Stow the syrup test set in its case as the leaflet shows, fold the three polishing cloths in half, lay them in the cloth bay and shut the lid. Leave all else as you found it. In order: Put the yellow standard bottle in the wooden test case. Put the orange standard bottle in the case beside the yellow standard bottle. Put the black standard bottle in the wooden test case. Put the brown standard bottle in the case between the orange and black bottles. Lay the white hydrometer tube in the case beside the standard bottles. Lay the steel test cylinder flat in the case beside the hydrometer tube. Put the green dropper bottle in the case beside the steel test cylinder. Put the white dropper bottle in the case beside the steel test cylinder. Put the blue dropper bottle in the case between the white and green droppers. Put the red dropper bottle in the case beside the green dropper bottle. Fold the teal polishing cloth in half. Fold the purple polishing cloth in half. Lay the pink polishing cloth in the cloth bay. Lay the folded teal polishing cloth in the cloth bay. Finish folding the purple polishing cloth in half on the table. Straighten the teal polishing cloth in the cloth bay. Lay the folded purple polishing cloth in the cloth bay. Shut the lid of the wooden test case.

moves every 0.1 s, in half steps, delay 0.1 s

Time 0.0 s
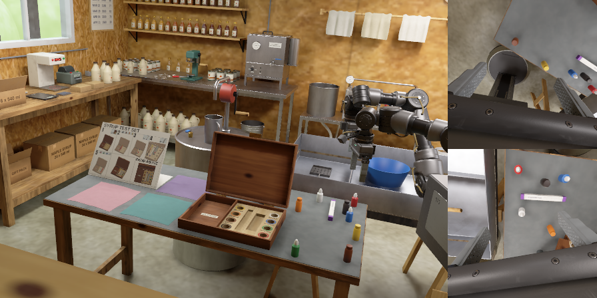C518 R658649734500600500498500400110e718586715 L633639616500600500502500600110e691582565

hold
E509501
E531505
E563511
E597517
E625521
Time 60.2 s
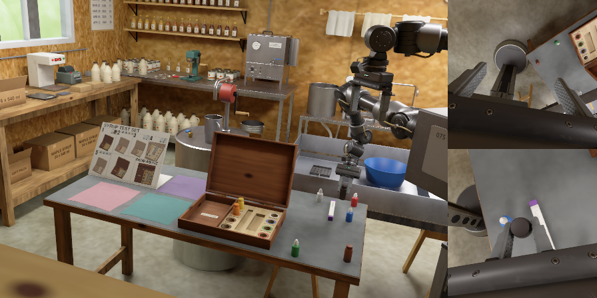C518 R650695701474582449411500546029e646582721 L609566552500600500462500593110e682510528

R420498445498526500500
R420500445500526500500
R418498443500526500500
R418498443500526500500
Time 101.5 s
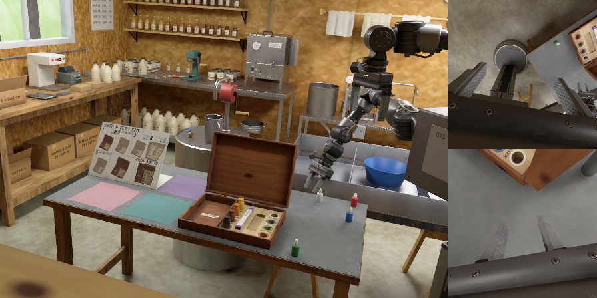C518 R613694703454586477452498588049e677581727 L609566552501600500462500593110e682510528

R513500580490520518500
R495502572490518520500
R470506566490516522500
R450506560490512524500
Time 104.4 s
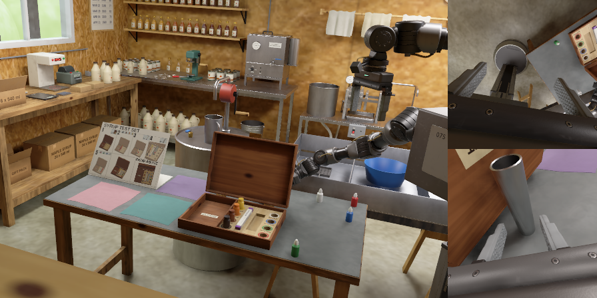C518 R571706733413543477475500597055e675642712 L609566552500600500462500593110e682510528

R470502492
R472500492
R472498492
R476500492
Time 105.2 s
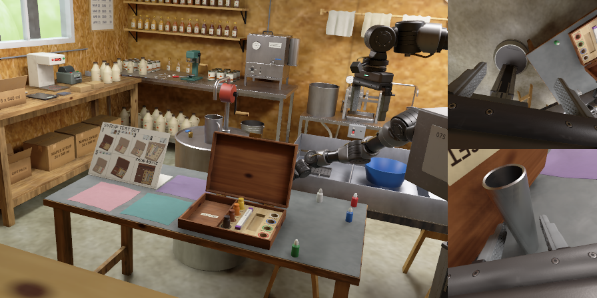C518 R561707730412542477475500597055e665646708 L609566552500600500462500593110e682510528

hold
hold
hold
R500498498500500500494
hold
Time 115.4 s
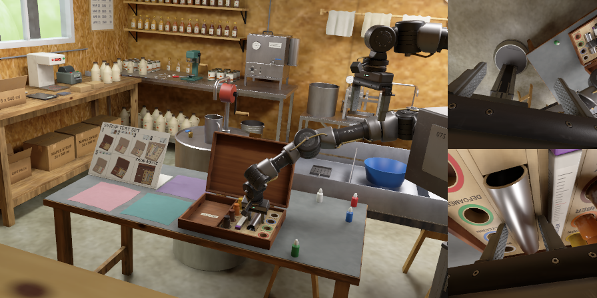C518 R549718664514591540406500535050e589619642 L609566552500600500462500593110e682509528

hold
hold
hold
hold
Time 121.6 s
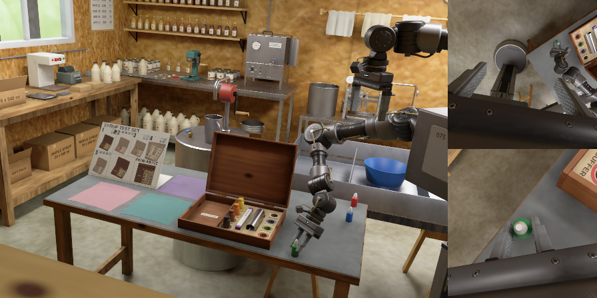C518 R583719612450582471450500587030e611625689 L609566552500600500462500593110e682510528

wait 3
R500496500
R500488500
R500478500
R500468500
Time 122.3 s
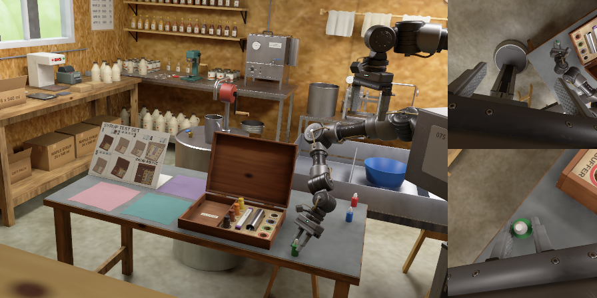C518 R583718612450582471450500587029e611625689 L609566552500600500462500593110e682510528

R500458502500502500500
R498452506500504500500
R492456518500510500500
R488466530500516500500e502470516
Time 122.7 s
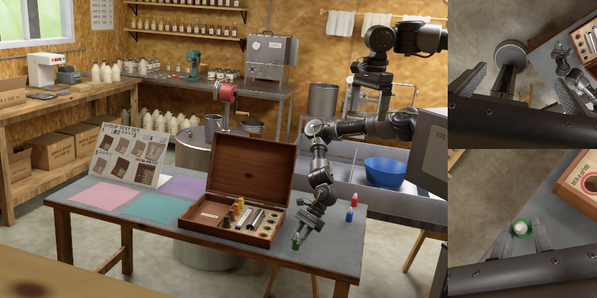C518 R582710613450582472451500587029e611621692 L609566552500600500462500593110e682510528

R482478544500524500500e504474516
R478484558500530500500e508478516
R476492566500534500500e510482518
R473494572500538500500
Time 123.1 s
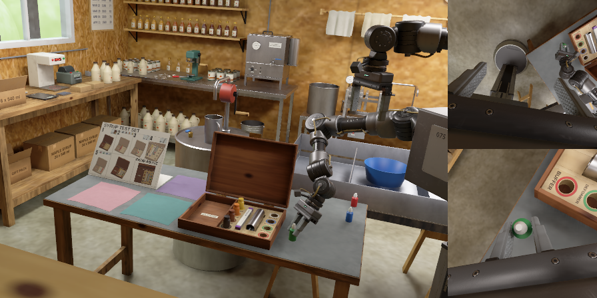C518 R579705621446582480465500594029e612615695 L609566552500600500462500593110e682510528

R473496572500538500500
R473496572500538500500
R474496570502538500500
R474496568502536500500
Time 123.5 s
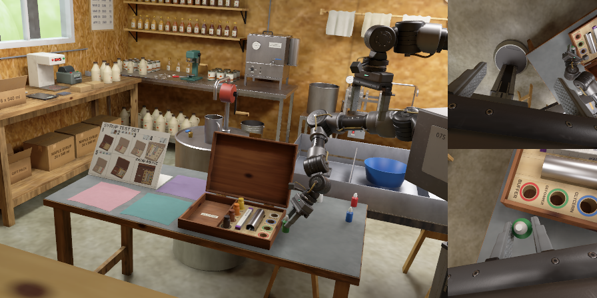C518 R574704635443582494490501599029e614612698 L609566552500600500462500593110e682510528

R478496558500532500500
R484498550500526500500
R490498534500518500500
R494500522502512500500
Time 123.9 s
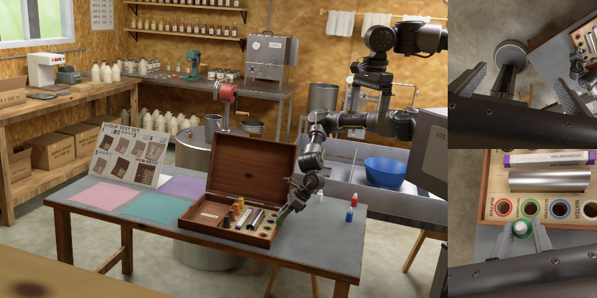C518 R569703647443582506512501599029e615611699 L609566552500600500462500593110e682510528

R496500510
hold
R500498500500500500500
hold
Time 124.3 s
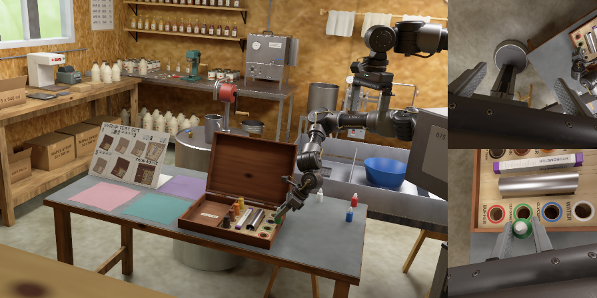C518 R568703650443582510518500598029e615610699 L609566552500600500462500593110e682510528

hold
hold
R496502500
R492506500
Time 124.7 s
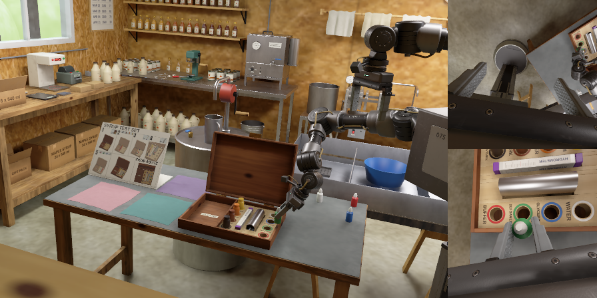C518 R568703650443582510518500598029e615610699 L609566552500600500462500593110e682510528

R484510502
R476512504
R470514506
R470514504
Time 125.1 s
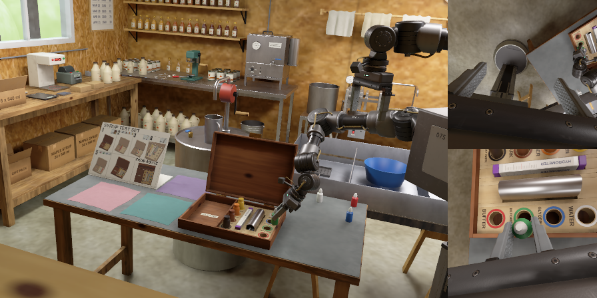C518 R564705651443582510518500598029e614611699 L609566552500600500462500593110e682510528

R472514504
R476512502
R486510502
R492510502
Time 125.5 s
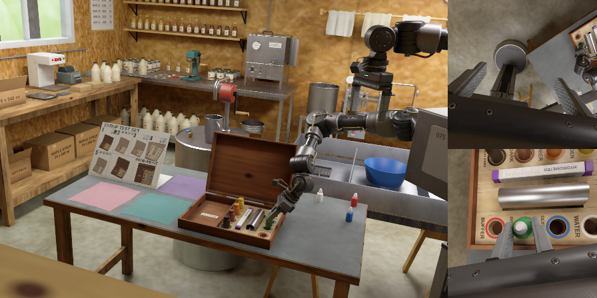C518 R559708652443582510518500598029e613612697 L609566552500600500462500593110e682510528

R498512500
R500512500
R502514500e494500494
R502516500e494502494
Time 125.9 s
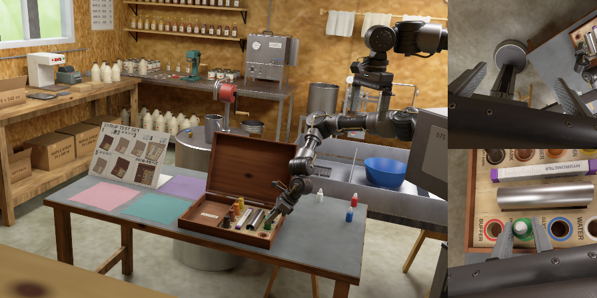C518 R558711652443582510518500598029e613614696 L609566552500600500462500593110e682510528

R500516500
R500516500
R500516500
R502516498
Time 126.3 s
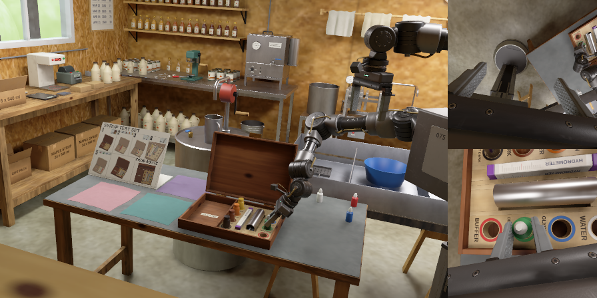C518 R558714652443582510518500598029e612615695 L609566552500600500462500593110e682510528

R502512500
R500506500
hold
hold
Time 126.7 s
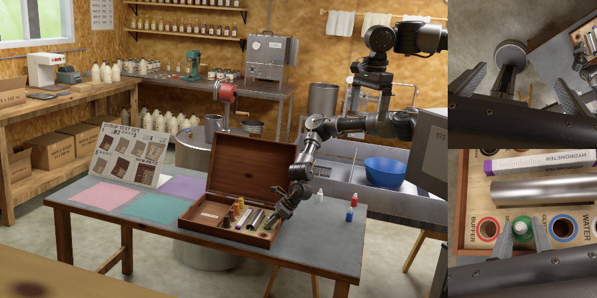C518 R559716652443582510518500598029e611616694 L609566552500600500462500593110e682510528

R500500500
hold
hold
R502500498500500500513
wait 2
R500498500
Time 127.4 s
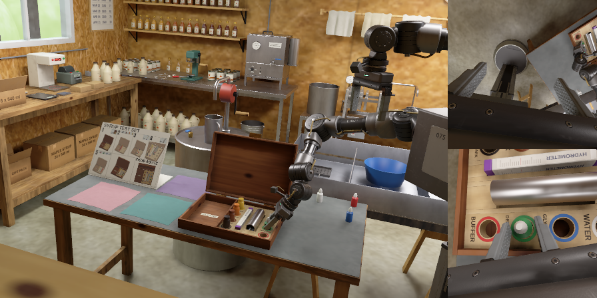C518 R559717652443582510518500598042e611616694 L609566552500600500462500593110e682510528

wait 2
R500500500
hold
R500496500
R500488500
R502476500
R502468500
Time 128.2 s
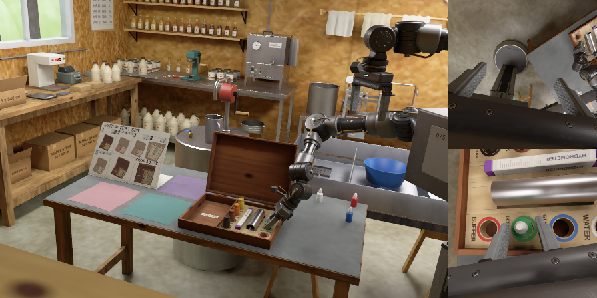C518 R559716652443582510517500598042e612616695 L609566552500600500462500593110e682510528

R504458500
R508454502
R520454506
R534460510500500500503
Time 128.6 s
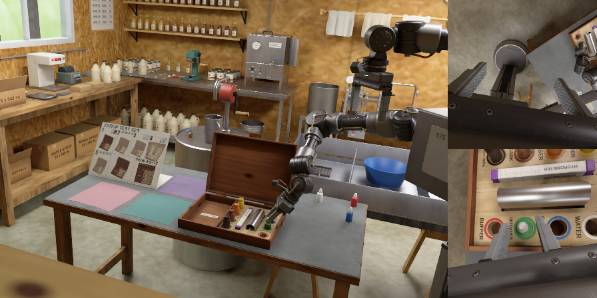C518 R559708652443582510518500598042e613612697 L609566552500600500462500593110e682510528

R552470518500498500500
R566478526500498500504
R580488535
R586492537500498500500
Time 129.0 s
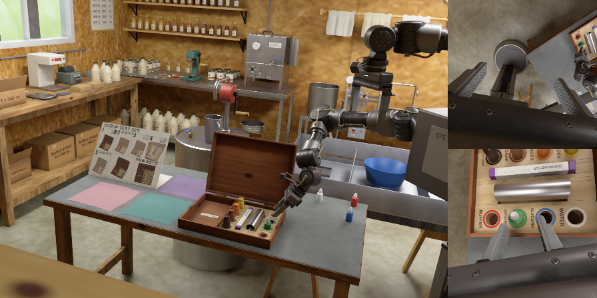C518 R569701655443582510517500599046e619608704 L609566552501600500462500593110e682510528

R590494539
R590492539500498500503
R586494543
R582496551
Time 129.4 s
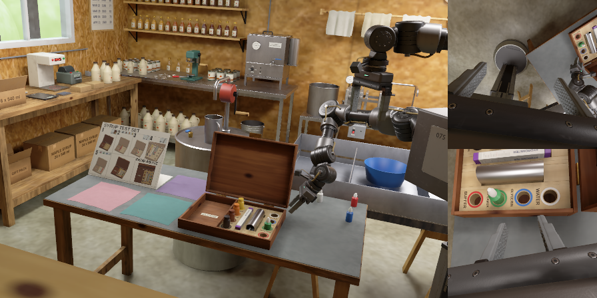C518 R584700662443582509516500599049e631603713 L609566552501600500462500593110e682510528

R572496561
R564496568
R557496578500504500500
R553498582
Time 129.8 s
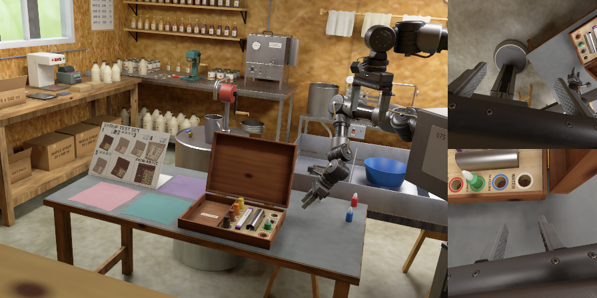C518 R601699674444582509516500599049e642597720 L609566552500600500462500593110e682510528

R551500584500506500500
R551500584e536470510
R549500582500504502500e526470508
R549500584500504502500
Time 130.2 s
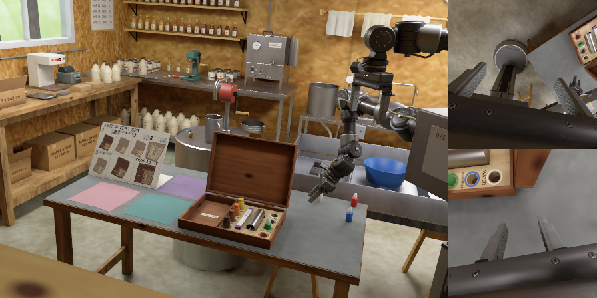C518 R612699691444582511519500598049e650589723 L609566552500600500462500593110e682510528

R547504588
R543504588500502500500e504480500
R539504588e490488496
R539506588e486494496
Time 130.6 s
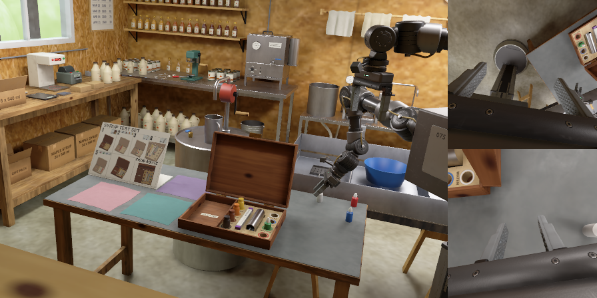C518 R621699708444582512521500598049e653584723 L609566552500600500462500593110e682510528

R537506590e486506496
R535506590e484516496
R535508584e484522496
R531510576e484534496
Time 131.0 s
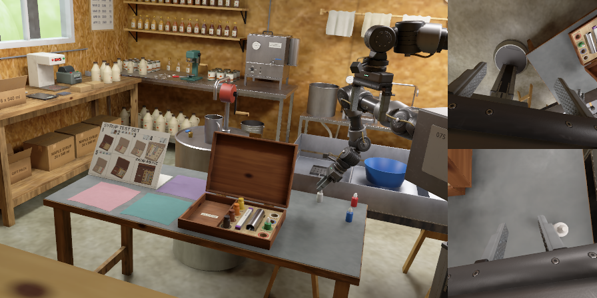C518 R629701726444582512521500598049e650585723 L609566552500600500462500593110e682510528

R526516562e488540498
R520522546e494542498
R510528526e494542498
R506534514
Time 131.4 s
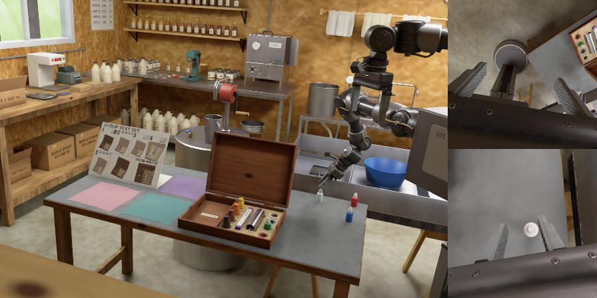C518 R634704739444582511521501598049e647592722 L609566552500600500462500593110e682510528

R504536506
R500536500
R500538498
R500536498
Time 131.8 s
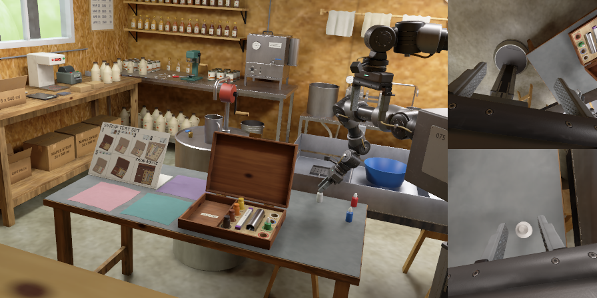C518 R634711741444582512521500598049e647600722 L609566552500600500462500593110e682510528

R500532500
R500526500
R502518500
R502510500
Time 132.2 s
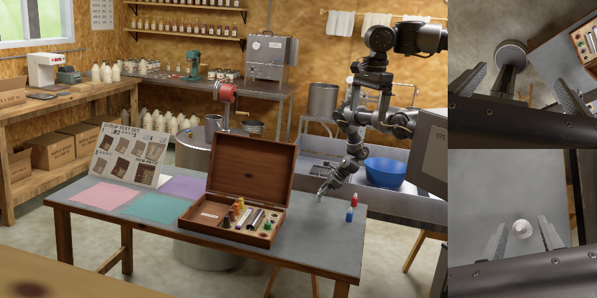C518 R634717741444582512521500598049e648606721 L609566552500600500462500593110e682510528

hold
hold
hold
R500500500500500500497
hold
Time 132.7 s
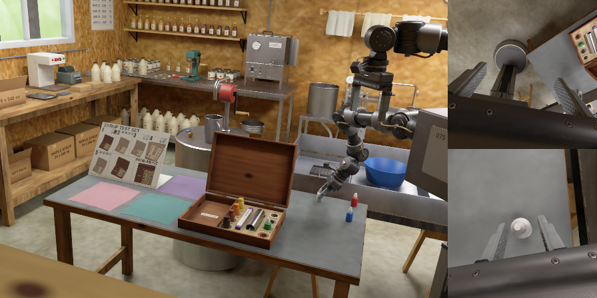C518 R635719741444582512521500598049e648608721 L609566552500600500462500593110e682510528

hold
R500498498500500500497
R500498498500500500497
R500498500500500500497
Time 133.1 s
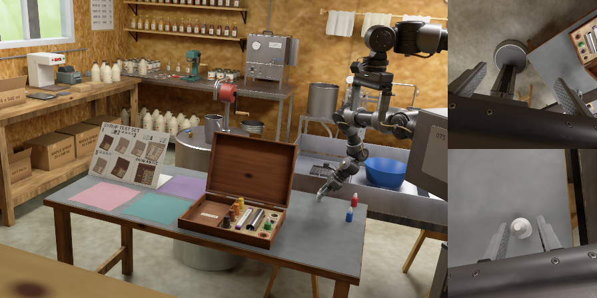C518 R635719741444582512521500598043e648608721 L609566552500600500462500593110e682510528

R500500500500500500497
R500500500500500500497
R500500500500500500497
R500500500500500500497
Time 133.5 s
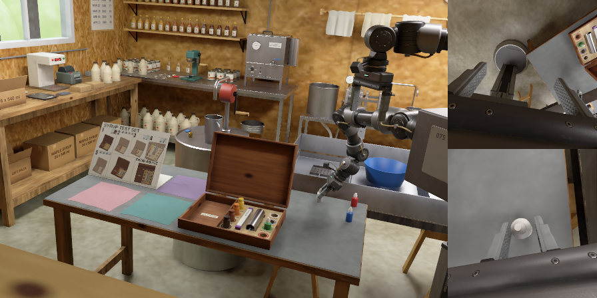C518 R634719741444582512521500598037e648608721 L609566552500600500462500593110e682510528

R500500498500500500497
R502500498500500500497
R500498500500500500497
R500498500500500500497
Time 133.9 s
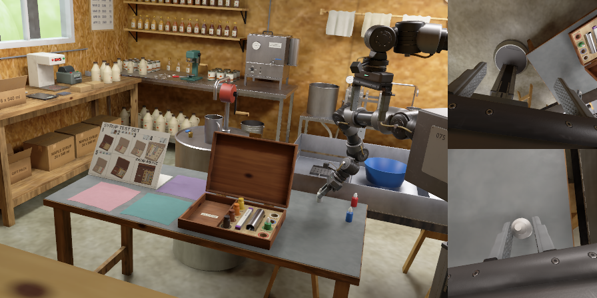C518 R634719741444582512521500598032e648608721 L609566552500600500462500593110e682510528

R500498500500500500497
R502500498500500500497
hold
R500500500
